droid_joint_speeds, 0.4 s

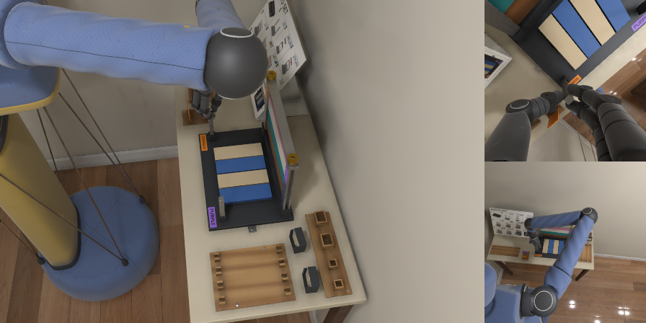R joints 95 31 -116 121 -70 -6 -41, 575 -123 1019, -5 -4 -100, -78 -62 7, 3, tips 0 -14 176, 15 11 178, -15 11 178. Torso joints 915. Base. Camera 455 -1075 2066, 13 57 -81, 97 -22 0

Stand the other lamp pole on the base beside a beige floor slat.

[-0.03, 0.00, -0.01, -0.02, 0.01, -0.03, -0.02, 1.00, 0.000, 0.000, 0.000, 0.000, 0.000, 0.000, 0.000, 0.000, 0.000, 0.000, 0.000, 0.000, 0.000]
